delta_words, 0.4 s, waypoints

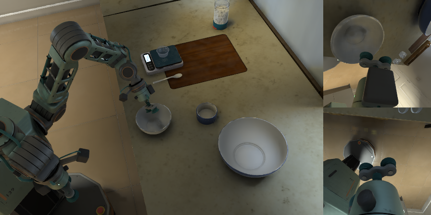R -295 733 328, 8 99 6, 56 0 -83, 40. L -115 987 760, 42 79 -45, 55 -61 -57, 0. Camera 1110, -6 79 62, 100 8 0

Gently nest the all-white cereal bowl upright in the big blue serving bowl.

R right 0 L right 15 down 23 near 12 tipnear 13 tipright 12
